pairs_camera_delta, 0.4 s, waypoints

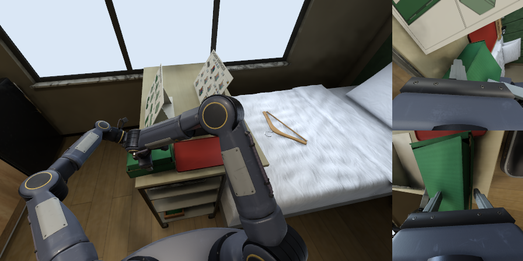R -216 135 749, -8 43 90, 24 88 -41, 78. L -261 79 859, 78 36 51, 58 -15 -80, 0. Base. Head -12 47. Camera 727, 0 -68 -73

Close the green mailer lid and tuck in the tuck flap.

R: position x=+1 y=+14 z=+10 rotation rx=-7.0 ry=+1.3 rz=-1.1 | L: position x=+0 y=+0 z=+0 grip=+1 | base forward=+0 left=+0 turn_left=+0.0
